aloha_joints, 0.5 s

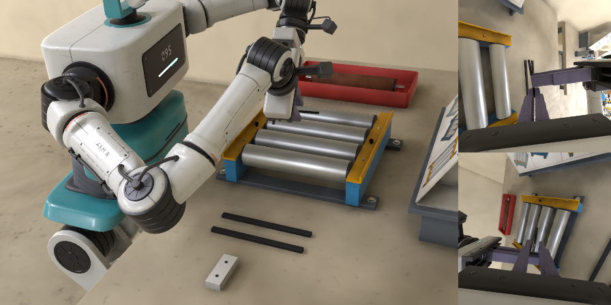R joints 76 38 -54 107 -76 78 -113, 430 -7 213, 0 71 -71, 0 -71 -71, 22. L joints 94 46 -79 116 114 -59 68, 392 -4 201, 0 -70 -71, 0 -71 70, 4. Torso joints 280. Base. Camera 677 -1054 755, -31 80 -51, 95 32 -8
[1.643, 0.800, -1.385, 2.025, 1.990, -1.023, 1.194, 0.03, 1.320, 0.661, -0.944, 1.871, -1.322, 1.353, -1.967, 0.17, 0.280, 0.000, 0.000, 0.000]

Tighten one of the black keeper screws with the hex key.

[1.633, 0.805, -1.379, 1.997, 2.005, -1.036, 1.169, 0.00, 1.425, 0.729, -0.844, 1.723, -1.168, 1.533, -2.065, 0.17, 0.280, 0.000, 0.000, 0.000]
